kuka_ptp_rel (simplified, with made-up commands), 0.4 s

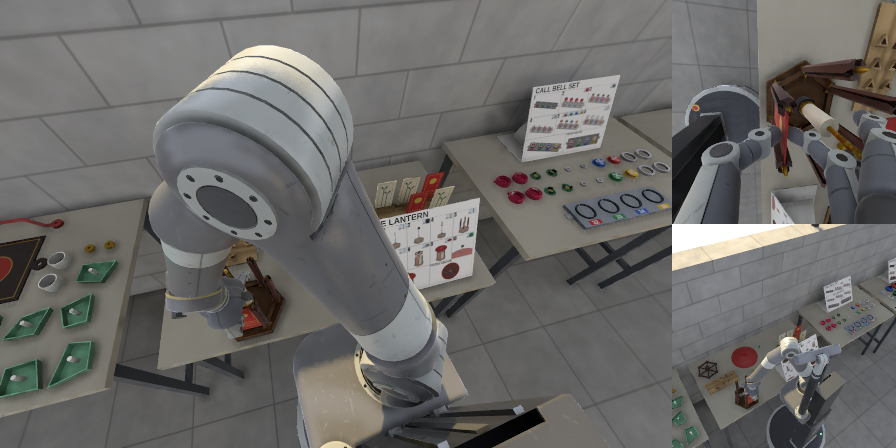R joints -51 19 5 135 -32 27 76, 316 303 950, 16 -1 -99, 98 -9 16, 6, tips 0 -16 175, 30 98 175, 0 14 177, -30 98 175. Torso joints 822. Base. Camera 9 133 1681, 55 -19 -81, -33 -95 0

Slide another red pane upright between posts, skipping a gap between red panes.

PTP_REL {A1 1.90, A2 -3.83, A3 1.86, A4 -0.19, A5 1.85, A6 4.39, A7 -4.57}
GRIP(15.1)
SET_thumb({thumb_x 0.0, thumb_y -0.9, thumb_z 1.0})
SET_index({index_x 0.0, index_y 11.7, index_z -8.4})
SET_middle({middle_x 0.0, middle_y 0.9, middle_z 1.5})
SET_ring({ring_x 0.0, ring_y 14.6, ring_z -11.3})
